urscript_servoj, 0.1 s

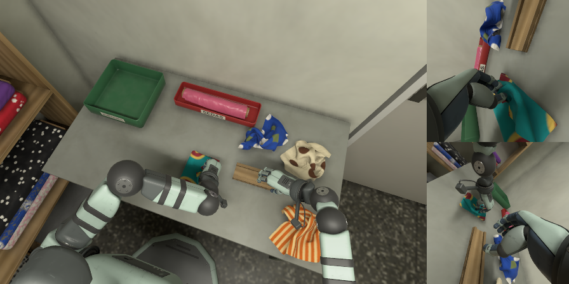R joints 146 67 40 99 36 -48 -103, 474 -269 149, 8 24 -97, 33 91 26, 39, tips 12 14 105, 18 66 105, 3 66 106, -11 65 102. L joints 120 -20 65 86 80 7 -2, 489 -60 36, 9 36 -93, -99 15 -4, 1, tips 14 -34 103, 19 -48 105, 4 -48 105, -11 -43 102. Torso joints 592. Base. Camera 220 -182 957, 39 15 -91, 34 -94 -1
servoj([2.5502, 1.1625, 0.7016, 1.7357, 0.6362, -0.8411, -1.8043]) # right
rq_move(131) # right
set_thumb([0.012, 0.014, 0.105]) # right
set_index([0.018, 0.066, 0.105]) # right
set_middle([0.003, 0.066, 0.106]) # right
set_ring([-0.011, 0.065, 0.102]) # right
servoj([2.0977, -0.3432, 1.1360, 1.4970, 1.3951, 0.1303, -0.0379]) # left
rq_move(252) # left
set_thumb([0.014, -0.034, 0.103]) # left
set_index([0.019, -0.048, 0.105]) # left
set_middle([0.004, -0.048, 0.105]) # left
set_ring([-0.011, -0.043, 0.102]) # left
set_torso([0.592])
set_base([0.000, 0.000, 0.0000])

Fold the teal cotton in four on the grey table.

rq_move(130) # right
set_ring([-0.011, 0.066, 0.102]) # right
servoj([2.0531, -0.3591, 1.1609, 1.4467, 1.4288, 0.1627, -0.0618]) # left
rq_move(255) # left
set_thumb([0.015, -0.047, 0.098]) # left
set_index([0.017, -0.039, 0.102]) # left
set_middle([0.004, -0.043, 0.103]) # left
set_base([0.000, 0.000, -0.0002])
